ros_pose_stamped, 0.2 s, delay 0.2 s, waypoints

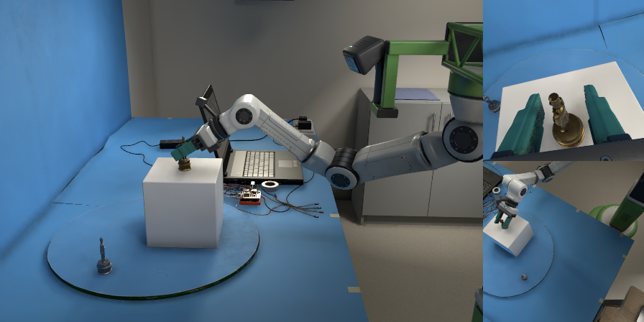R 513 734 265, 6 84 -53, 100 -7 0, 47. Camera -854 477 730, 94 6 -34, 6 -100 0
pose: {position: {x: 0.5126, y: 0.7336, z: 0.2645}, orientation: {x: -0.641, y: -0.597, z: -0.353, w: 0.329}}
gripper: {position: 0.0472}

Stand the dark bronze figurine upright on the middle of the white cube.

pose: {position: {x: 0.5116, y: 0.7244, z: 0.2712}, orientation: {x: -0.642, y: -0.598, z: -0.351, w: 0.328}}
gripper: {position: 0.0900}
